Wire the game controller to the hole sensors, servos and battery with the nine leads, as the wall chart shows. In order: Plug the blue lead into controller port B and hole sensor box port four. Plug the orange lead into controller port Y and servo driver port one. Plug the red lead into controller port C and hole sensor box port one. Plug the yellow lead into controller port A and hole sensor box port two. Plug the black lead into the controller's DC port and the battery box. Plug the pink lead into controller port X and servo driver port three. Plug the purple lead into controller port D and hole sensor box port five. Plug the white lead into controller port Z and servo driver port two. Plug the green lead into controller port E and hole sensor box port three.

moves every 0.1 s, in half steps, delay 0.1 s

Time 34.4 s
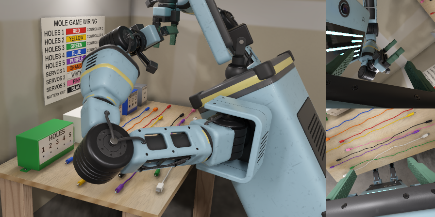C517 R503538561500600500550500587110e559519600 L496526515546500589424551540110e473571405

L521610505455516549500e486468530
L508606497454516547500e490464526
L496600488456514547500e492464527
L485590482456510547500e492468526
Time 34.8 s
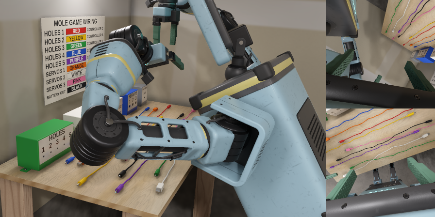C517 R503538561500600500550500587110e559519600 L502553517548552571412531536110e470565412

L476582477458508545500e494468527
L470570472460506542500e496470525
L465558467460504540500e499466520
L460546465462502540500e501464520
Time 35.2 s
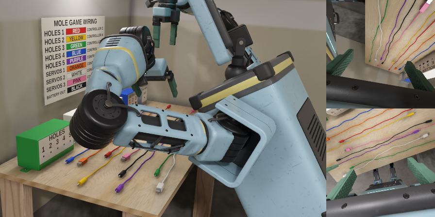C517 R503538561500600500550500587110e559519600 L496571511529584547407512535110e468558417

L457536466463502538500e501468518
L456528464467500535500e501474520
L458518464469498533500e502474516
L460510465470498531500e504472516
